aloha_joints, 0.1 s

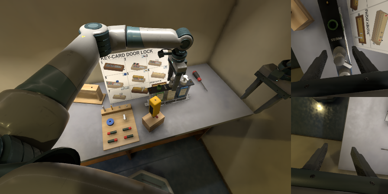R joints 90 55 -86 110 -89 94 -69, 569 -320 219, 0 0 -100, 84 55 0, 68. L joints 88 17 -93 85 88 -87 7, 649 35 154, 0 1 -100, 87 49 0, 73. Torso joints 759. Base. Camera 129 22 658, 59 20 -78, 31 -95 0
[1.534, 0.302, -1.619, 1.491, 1.535, -1.511, 0.129, 0.57, 1.571, 0.965, -1.498, 1.914, -1.550, 1.634, -1.205, 0.53, 0.759, 0.000, 0.000, 0.000]

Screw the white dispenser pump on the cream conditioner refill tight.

[1.526, 0.302, -1.600, 1.489, 1.530, -1.527, 0.727, 0.57, 1.572, 0.965, -1.497, 1.914, -1.548, 1.635, -1.204, 0.53, 0.758, 0.000, 0.000, 0.000]
